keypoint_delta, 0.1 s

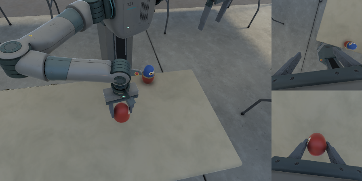R -30 677 392, 0 100 -1, -95 0 -32, 72. L 399 463 798, 0 100 0, -81 0 -59, 128. Base. Camera 790, 4 79 61, 100 -5 0

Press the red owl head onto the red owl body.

R536479567477499521523499484 L500500500 B500500500
